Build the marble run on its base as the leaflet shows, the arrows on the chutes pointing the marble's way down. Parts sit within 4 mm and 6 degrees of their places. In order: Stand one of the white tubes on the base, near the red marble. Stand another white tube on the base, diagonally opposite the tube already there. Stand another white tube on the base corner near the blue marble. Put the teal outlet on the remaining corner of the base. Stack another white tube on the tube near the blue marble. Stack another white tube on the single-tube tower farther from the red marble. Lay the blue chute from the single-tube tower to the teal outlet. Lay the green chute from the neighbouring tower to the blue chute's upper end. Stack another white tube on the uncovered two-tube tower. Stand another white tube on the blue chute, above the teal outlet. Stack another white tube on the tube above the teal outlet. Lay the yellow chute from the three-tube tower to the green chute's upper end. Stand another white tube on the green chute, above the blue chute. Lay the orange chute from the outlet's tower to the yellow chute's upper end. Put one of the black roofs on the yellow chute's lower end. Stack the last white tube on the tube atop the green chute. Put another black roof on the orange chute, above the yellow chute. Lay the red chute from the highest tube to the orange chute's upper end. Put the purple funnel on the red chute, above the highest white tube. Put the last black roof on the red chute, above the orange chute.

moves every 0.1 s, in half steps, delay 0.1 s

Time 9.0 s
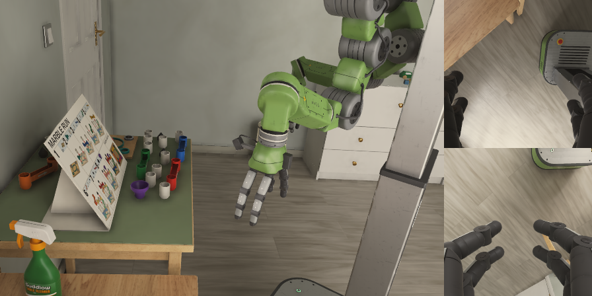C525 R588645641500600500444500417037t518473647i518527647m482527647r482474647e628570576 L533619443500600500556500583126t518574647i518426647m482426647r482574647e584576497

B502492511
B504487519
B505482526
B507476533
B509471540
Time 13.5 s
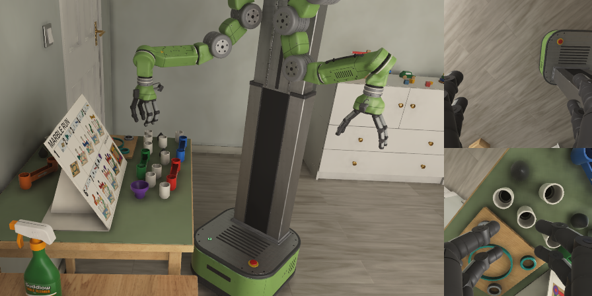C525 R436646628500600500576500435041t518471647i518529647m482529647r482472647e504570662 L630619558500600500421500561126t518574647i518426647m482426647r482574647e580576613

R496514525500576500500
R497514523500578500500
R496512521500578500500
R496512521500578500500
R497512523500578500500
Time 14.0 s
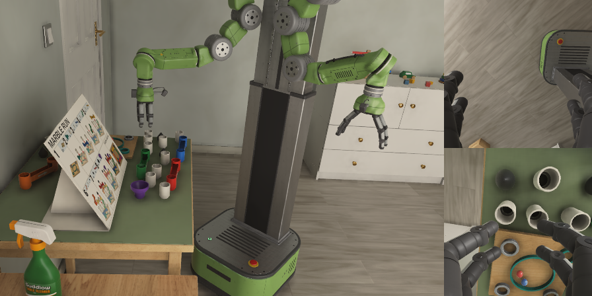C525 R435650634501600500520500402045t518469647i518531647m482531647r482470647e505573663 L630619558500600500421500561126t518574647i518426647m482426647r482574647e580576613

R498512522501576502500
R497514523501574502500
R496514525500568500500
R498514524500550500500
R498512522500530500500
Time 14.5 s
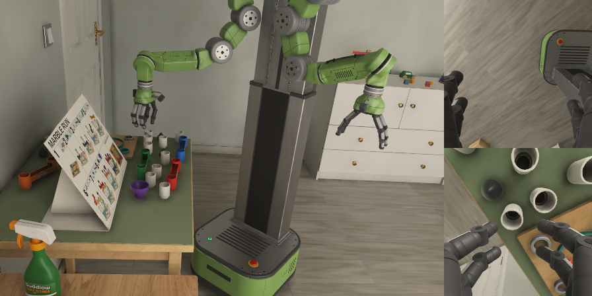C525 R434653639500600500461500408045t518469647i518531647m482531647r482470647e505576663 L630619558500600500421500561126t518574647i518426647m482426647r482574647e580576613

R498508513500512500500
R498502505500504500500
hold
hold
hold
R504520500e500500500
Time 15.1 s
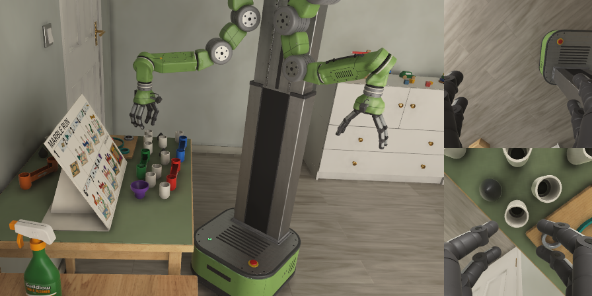C525 R433655642500600500444500417045t518469647i518531647m482531647r482470647e506577664 L630619558500600500421500561126t518574647i518426647m482426647r482574647e580576613

R506540499e497502499
R506550499
R503546498
R504536500
R503522501
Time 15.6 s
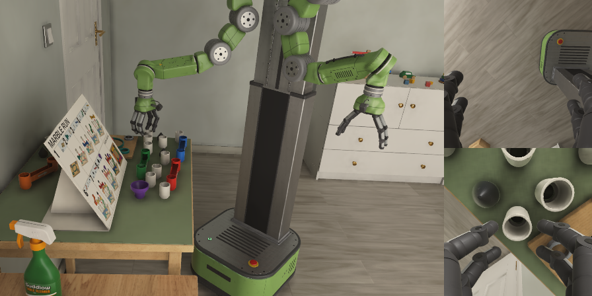C525 R434664642501600500444500417046t518469647i518531647m482531647r482470647e504578663 L630619558500600500421500561126t518574647i518426647m482426647r482574647e580576613

R500512500
hold
R501504502
hold
hold
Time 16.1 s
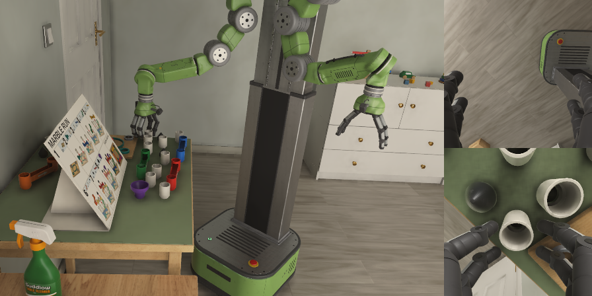C525 R434667642500600500444500417046t518469647i518531647m482530646r482470647e504579663 L630619558500600500421500561126t518574647i518426647m482426647r482574647e580576613

Rt500506500i500494500m500495501r500506500
Rt500511500i500488500m500489501r500512500
Rt500512500i500488500m500488500r500513500
Rt500511500i500488500m500487500r500511500
Rt500500499i500500499m500494499
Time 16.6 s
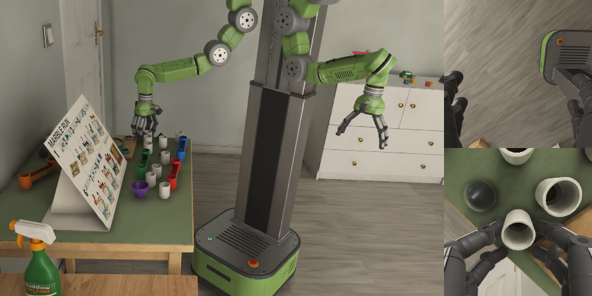C525 R434667642499600500444499417030t518478647i518524648m482522647r482481647e504579663 L630619558500600500421500561126t518574647i518426647m482426647r482574647e580576613

Rm500494500
Rt500510497i500485495m500491497r500509496
Rt500524491i500468487m500474487r500526486
Rt500534484i500454476m500463476r500538475
Rt500536481i500451471m500467477r500533476
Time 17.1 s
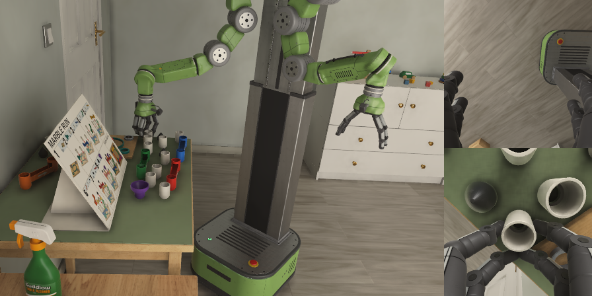C525 R434668642500600500444500417027t518480647i518523647m482508643r482494643e504579663 L630619558500600500421500561126t518574647i518426647m482426647r482574647e580576613

R500490500t500535481m500469479r500530478
R500472500
R480456497m500470479
R448450493
R418454489
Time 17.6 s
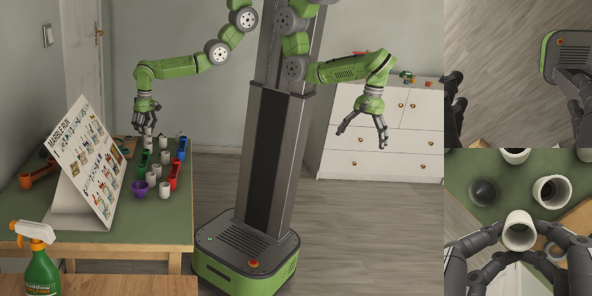C525 R433663642500600500444500417026t518481647i518523647m482506642r482497641e504578663 L630619558500600500421500561126t518574647i518426647m482426647r482574647e580576613

R401466487500500500500
R410478486
R435486491
R466492496
R488494500
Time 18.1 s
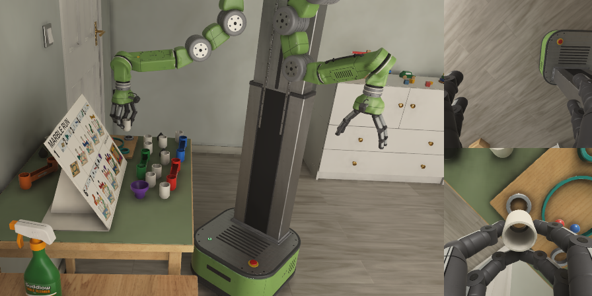C525 R411655638501600500444500417026t518481647i518523647m482506642r482497641e485574658 L630619558500600500421500561126t518574647i518426647m482426647r482574647e580576613

hold
hold
hold
hold
R503504498
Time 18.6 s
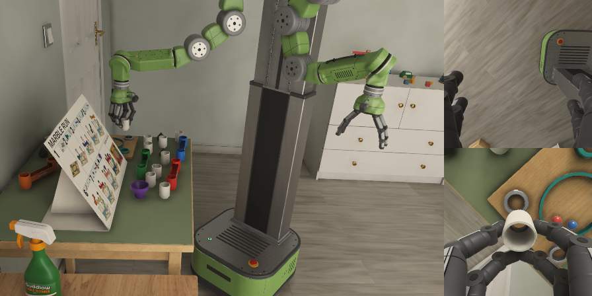C525 R411655638500600500444500417026t518481647i518523647m482506642r482497641e483574658 L630619558500600500421500561126t518574647i518426647m482426647r482574647e580576613

R508508498
R514512497
R514514497
R514516497
R512514498
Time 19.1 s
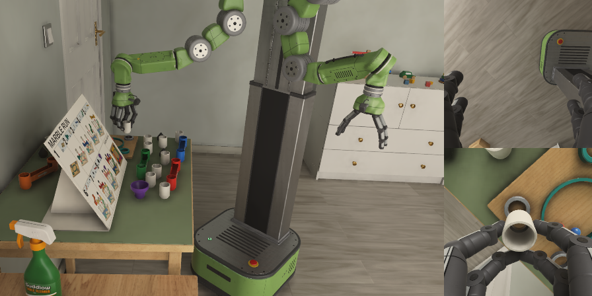C525 R413658638500600500444500417026t518481647i518523647m482506642r482497641e484575658 L630619558500600500421500561126t518574647i518426647m482426647r482574647e580576613

R511514499
R508514498
R506514499
R503512501
R501512502
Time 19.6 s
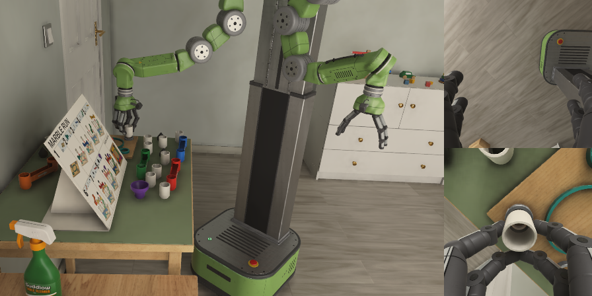C525 R415662637500600500444500417026t518481647i518523647m482506642r482497641e485576658 L630619558500600500421500561126t518574647i518426647m482426647r482574647e580576613

R500514500
R501516502
R501516502
hold
hold
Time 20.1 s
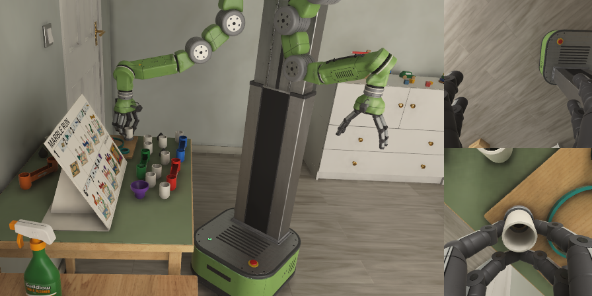C525 R415664637500600499444499417026t519481646i518523646m482506642r482497641e484577657 L631619558500600500421500561126t518574647i518426647m482426647r482574647e580576613

hold
R501512502
hold
R501502502
R501492502
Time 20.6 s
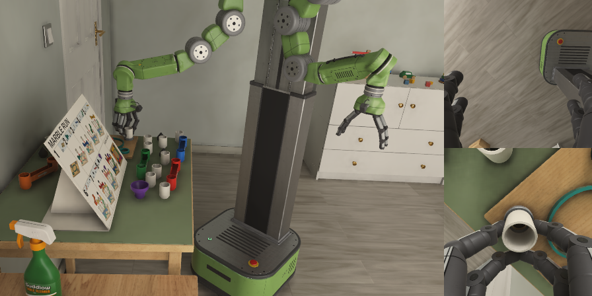C525 R415664637500600499444499417026t519481646i518523647m482506642r482497641e484577657 L631619558500600500421500561126t518574647i518426647m482426647r482574647e580576613

R501482502
R500472500
R496470505
R490474510
R486478512
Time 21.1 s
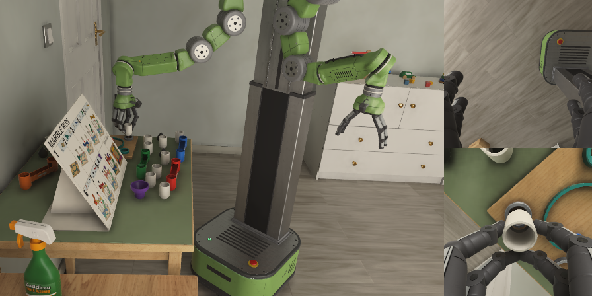C525 R414659637500600500444500417026t519481646i518523647m482506642r482497641e486576658 L630619558500600500421500561126t518574647i518426647m482426647r482574647e580576613

R486482512
R491488508
hold
hold
hold
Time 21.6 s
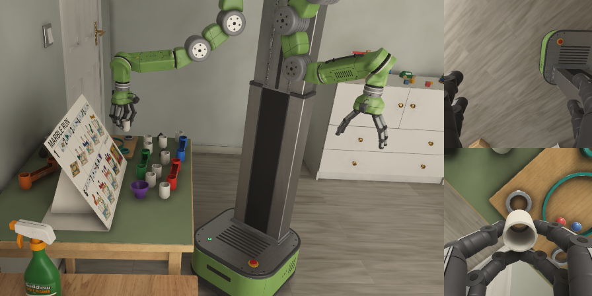C525 R411656639500600500444500417026t519481646i518523647m482506642r482497641e484575658 L630619558500600500421500561126t518574647i518426647m482426647r482574647e580576613

hold
hold
hold
R503498501
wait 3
R504502500
R508506498
R510510494
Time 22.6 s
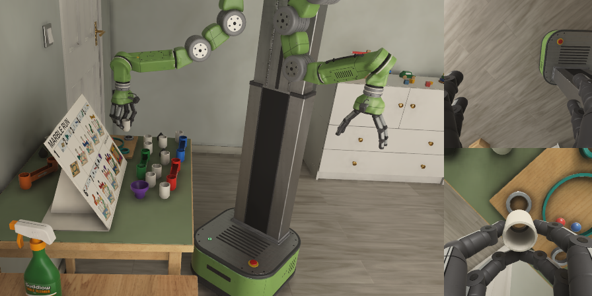C525 R412656639500600500444500417026t519481646i518523647m482506642r482497641e484575658 L630619558500600500421500561126t518574647i518426647m482426647r482574647e580576613

R512510493499500503500
R513510495
R511512496
R507510496
R507510496
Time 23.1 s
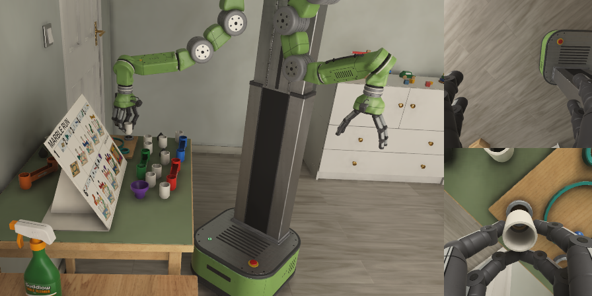C525 R414659637499600500444499417026t519481646i518523647m482506642r482497641e486576658 L630619558500600500421500561126t518574647i518426647m482426647r482574647e580576613

R505508497
R502508499
R501510502
R503514501
R503516501
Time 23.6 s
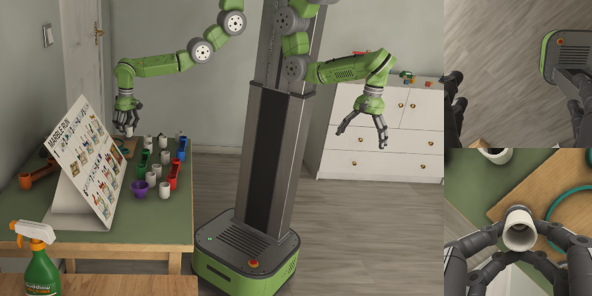C525 R415662637499600500444499417026t519481646i518523647m482506642r482497641e486577658 L630619558500600500421500561126t518574647i518426647m482426647r482574647e580576613

R501516502
R501510502
hold
hold
hold
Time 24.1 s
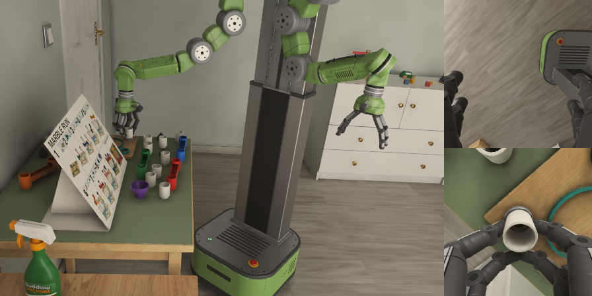C525 R415664637499600499444499417026t519481646i518523647m482506642r482497641e486577658 L631619558500600500421500561126t518574647i518426647m482426647r482574647e580576613

R504504503t500526487i500461481m500476485r500523485
R504502503t500509497i500485496m500491496r500509496
Rt500499500i500500501m500500501r500500501
R503502501t500499500i500501500m500501500r500499500
Rt500499500i500501500m500501500r500499500
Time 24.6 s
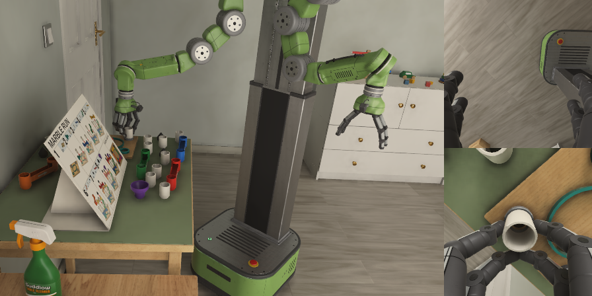C525 R415664637499600499444499417028t519480647i518524647m482507643r482496642e486577658 L630619558500600500421500561126t518574647i518426647m482426647r482574647e580576613

R501500502t500498500i500501499m500501499r500499499
Rt500495500i500504500m500507501r500492501
R501498502t500488500i500511499m500518502r500480503
Rt500491500i500508500m500518503r500479504
Rt500496500i500503500m500514503r500484503
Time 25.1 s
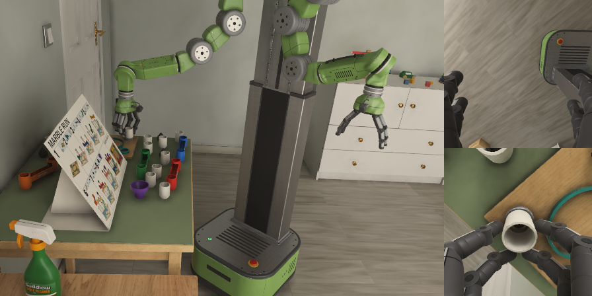C525 R415664637499600499444499417041t519473647i518530647m482515644r482487644e486577658 L630619558500600500421500561126t518574647i518426647m482426647r482574647e580576613

R501496502i500498500m500508502r500491501
R501482502
R502464499r500497500
R504436491e513482502 Le500502500
R512418480m500501500
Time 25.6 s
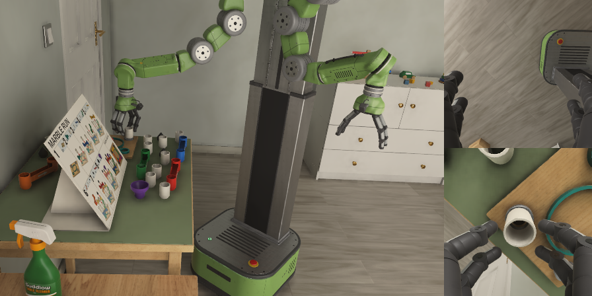C525 R415661637499600500444499417047t519469647i518532647m482530647r482470646e487577658 L630619558500600500421500561126t518574647i518426647m482426647r482574647e580576613

R523410455i500499500
R535414428
R541420410
R543426405
R545430404
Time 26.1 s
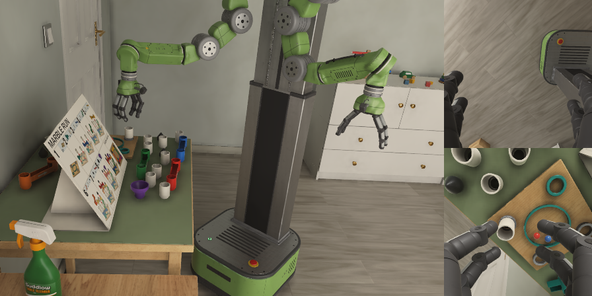C525 R421639623498600500444499417046t519469647i518531647m482531647r482469646e492572656 L630619558500600500421500561126t518574647i518426647m482426647r482574647e580576613

R543428405
R545430404
R545430404
R545430404
R543428405
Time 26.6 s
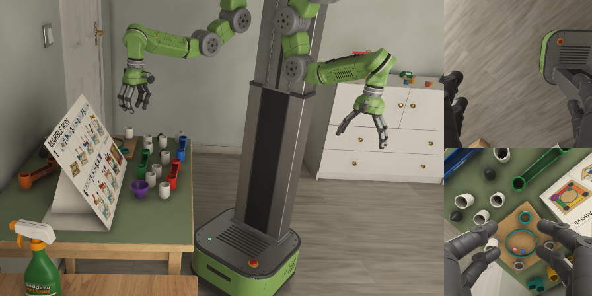C525 R432622599498600500444499417046t519469647i518531647m482531647r482469646e491567649 L630619558500600500421500561126t518574647i518426647m482426647r482574647e580576613

R544430407501500497500
R544430407
R543430405
R543430405
R544430407
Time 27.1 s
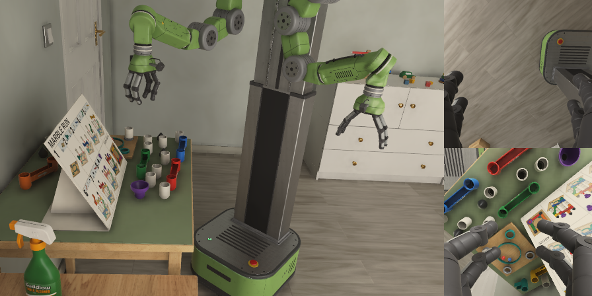C525 R443604574499600501444500417046t519469647i518531647m482531647r482469646e488558634 L630619558500600500421500561126t518574647i518426647m482426647r482574647e580576613

R544430407
R541434413
R534442426
R525458447
R516474468
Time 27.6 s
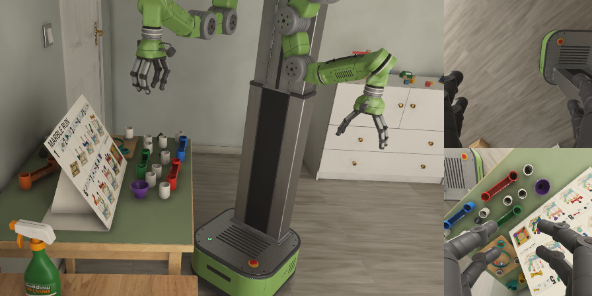C525 R454587550499600501444500417046t519469647i518531647m482531647r482469646e486546617 L630619558500600500421500561126t518574647i518426647m482426647r482574647e580576613

R508488489
hold
hold
hold
hold
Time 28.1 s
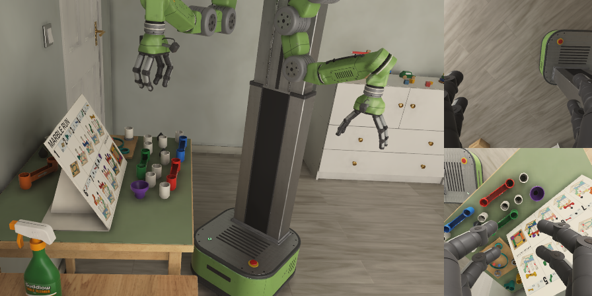C525 R456584546499600500444500417046t519469647i518531647m482531647r482469646e486543613 L630619558500600500421500561126t518574647i518426647m482426647r482574647e580576613

hold
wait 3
R500502504 L499500503
R500508504e501496502 L501508502e500508500
R499518503e501502502 L501518502e500516500
R499526503e501516502 L501526502e500522500
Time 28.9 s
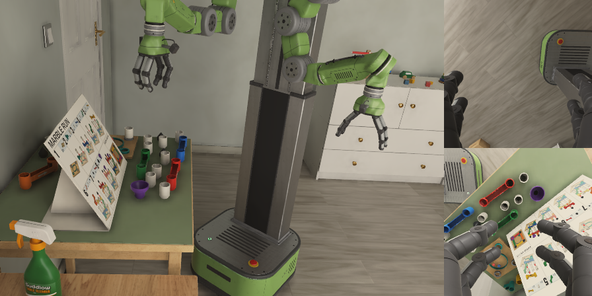C525 R456585546499600500444500417046t519469647i518531647m482531647r482469646e487543614 L630620558500600500421500561126t518574647i518426647m482426647r482574647e580577613

R499528503e500526500 L499528503e498524501
R499524503e500526500 L499526503e500524500
R501522502e499524498 L499522503e500524500
R502522503e499524498 L499522503e500524500
R502524503e499526498 L501524502e500524500
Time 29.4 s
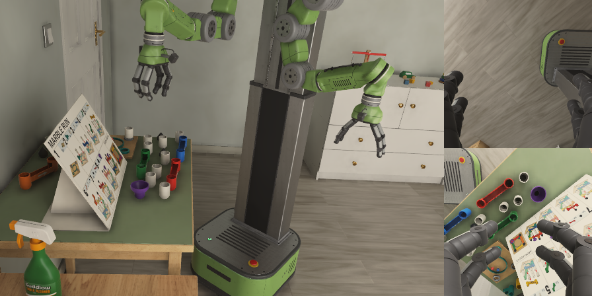C525 R455592546500600500444500417046t519469647i518531647m482531647r482469646e487548614 L630627558500600500421500561126t518574647i518426647m482426647r482574647e580583613

R499524503e499524498 L501524502e500524500
R499522503e499522498 L501522502e500524500
R499520503e499522498 L499522503e500524500
R502522503e499526498 L499524503e500524500
R502524503e499526498 L500524504e500524500
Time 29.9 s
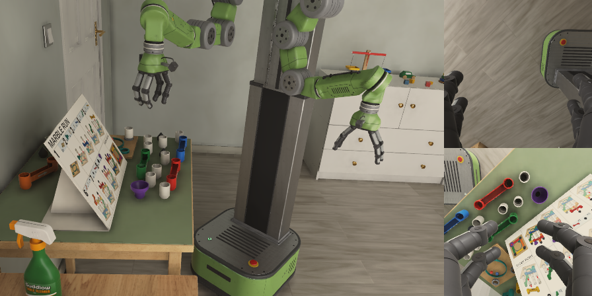C525 R455598546499600500444500417046t519469647i518531647m482531647r482469646e487554614 L630632558500600500421500561126t518574647i518426647m482426647r482574647e580589613

R501522502e499522498 L501522502e501524497
R499524503e499522498 L501524502e502524499
R499522503e499524498 L501524502e500524500
R500522504e499524498 L499522503e500524500
R501520502e499522498 L499520503e500524500
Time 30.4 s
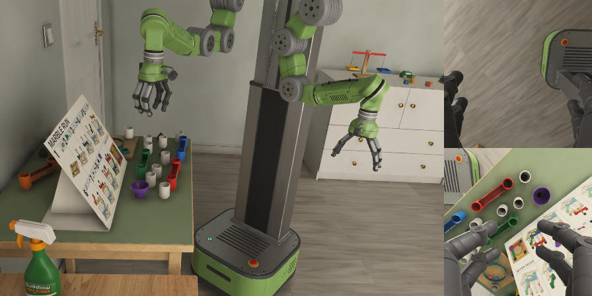C525 R455604546500600500444500417046t519469647i518531647m482531647r482469646e487561614 L630639558500600500421500561126t518574647i518426647m482426647r482574647e580595613

R501522502e499524498 L499522503e500524500
R501522502e499524498 L501522502e502524499
R499522503e499524498 L501522502e502524499
R499522503e500522500 L501522502e502524499
R499522503e500524500 L501524502e500524500
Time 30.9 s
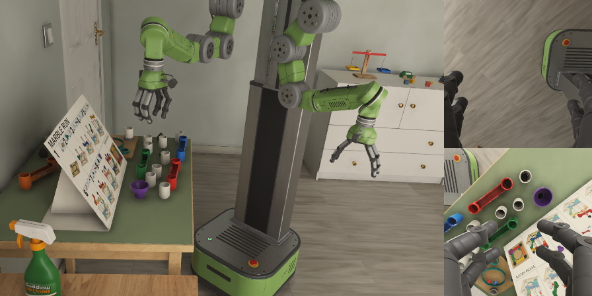C525 R455611546499600500444500417046t519469647i518531647m482531647r482469646e487567614 L630645558500600500421500561126t518574647i518426647m482426647r482574647e580601613

R502522503e500524500 L501522502e500522500
R502522503e500524500 L499522503e500522500
R501522502e499522498 L499522503e500522500
R499524503e499522498 L499524503e500524500
R499524503e499524498 L501524502e500524500
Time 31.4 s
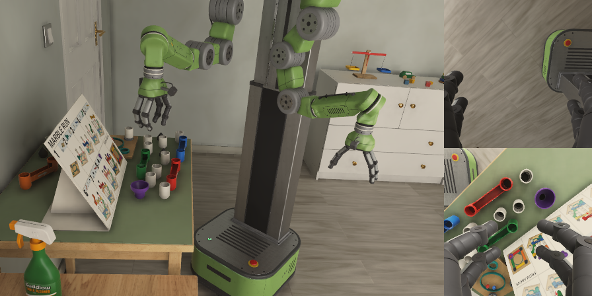C525 R456617546499600500444500417046t519469647i518531647m482531647r482469646e487573614 L630651558500600500421500561126t518574647i518426647m482426647r482574647e580607613

R499522503e499524498 L501522502e500524500
R501520502e499524498 L501522502e500524500
R501522502e499522498 L499522503e500524500
R501522502e500524500 L499522503e500524500
R499522503e499524498 L501522502e502522499
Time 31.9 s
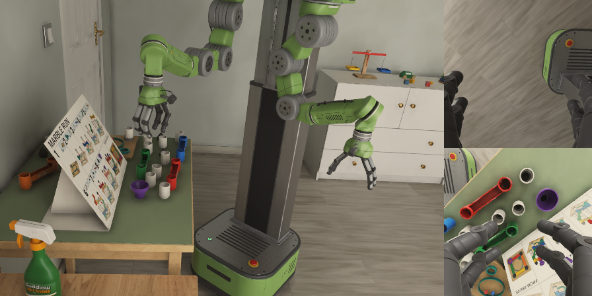C525 R456623546500600500444500417046t519469647i518531647m482531647r482469646e487579614 L630658558500600500421500561126t518574647i518426647m482426647r482574647e580614613

R499520503e500522500 L501522502e502522499
R500520504e500522500 L501520502e500522500
R502520503e500522500 L499520503e500522500
R501520502e499522498 L499520503e500522500
R501522502e499522498 L499524503e500522500
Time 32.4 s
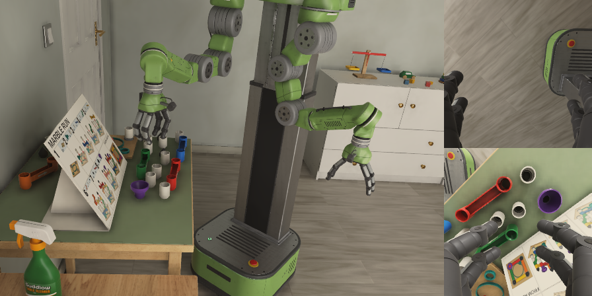C525 R456629546499600500444500417046t519469647i518531647m482531647r482469646e487585614 L630663558500600500421500561126t518574647i518426647m482426647r482574647e580619613

R499522503e499522498 L501522502e502522499
R499520503e499522498 L501520502e502522499
R499520503e499522498 L501520502e502522499
R501522502e500522500 L501522502e500522500
R501520502e500520500 L499520503e500522500
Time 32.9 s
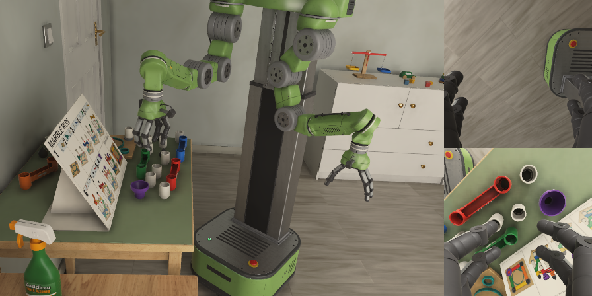C525 R455634546499600500444500417046t519469647i518531647m482531647r482469646e487590614 L630669558500600500421500561126t518574647i518426647m482426647r482574647e580625613

R501520502e499520498 L499518503e500522500
R499520503e499522498 L501520502e500522500
R499522503e500524500 L501524502e502522499
R501520502e500522500 L500522500e502522499
R501520502e500522500 L500520500e500522500
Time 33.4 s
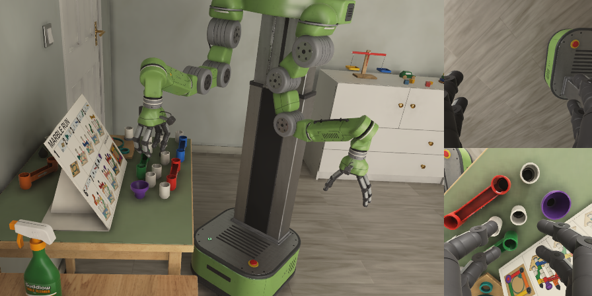C525 R455640546499600500444500417046t519469647i518531647m482531647r482469646e487596614 L630675558500600500421500561126t518574647i518426647m482426647r482574647e580631613

R501520502e500522500 L501520502e500520500
R499520503e499520498 L499520503e500520500
R499516503e499518498 L499516503e500518500
Re499512498 Le501516497
Re499506498 Le501510497
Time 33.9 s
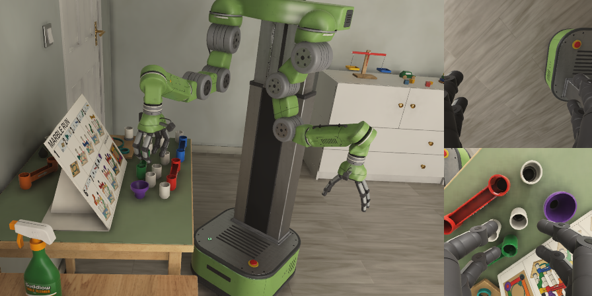C525 R455645546499600500444500417046t519469647i518531647m482531647r482469646e487601614 L630680558500600500421500561126t518574647i518426647m482426647r482574647e580636613

hold
hold
R500506500499486498500t500502500i500498500m500498500r500501500
R498512497499468498500t500504499i500494499m500494499r500505499
R497514495500446500500t500514496i500480494m500480494r500519495
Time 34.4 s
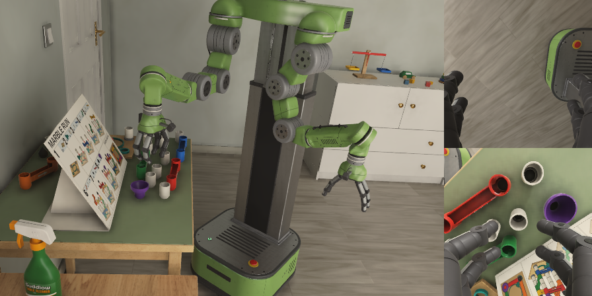C525 R455646546500600500449500414044t519470647i518530647m482530647r482470646e486602614 L630679558500600500421500561126t518574647i518426647m482426647r482574647e580637612

R497512495500428500500t500502500i500497500m500497500r500502500
R498512497500418500500i500504501m500505501
R497510499498416501500t500494502
R497510499498418501500r500496501
R497510499500418500500
